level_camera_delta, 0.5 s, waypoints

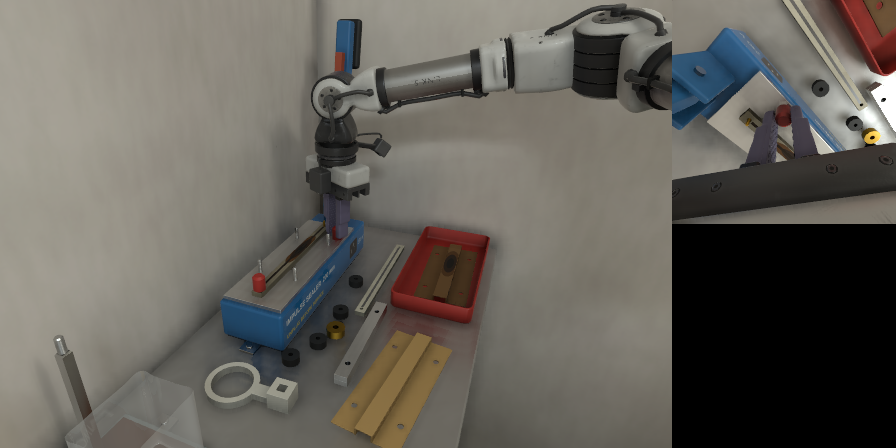R 1 337 694, 0 100 1, 63 0 -77, 17. Base. Camera 428, 0 43 90, 100 0 0

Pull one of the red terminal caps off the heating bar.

R500500500500500500515 B500500500
